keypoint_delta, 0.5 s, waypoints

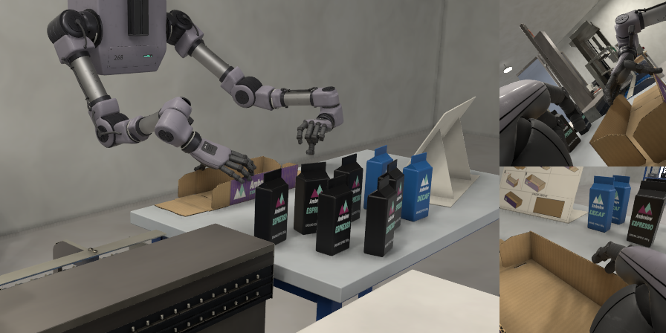R -57 488 1867, 24 83 50, 94 -8 -33, 96, tips 15 -38 106, 29 132 105, 5 133 105, -19 133 102, -44 123 84. L 188 458 2084, -28 76 -58, 34 65 69, 33, tips 15 -13 111, 24 -80 112, 5 -43 74, -11 -40 67, -27 -38 60. Base. Camera 1354, 1 24 97, 100 -3 0

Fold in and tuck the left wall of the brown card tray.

R499515500493493507494502508t492502500i500500500m500493505r500500500l501499502 L503508498517516537515538533t500500500i500500499m500500500r500500500l500500500 B500500500
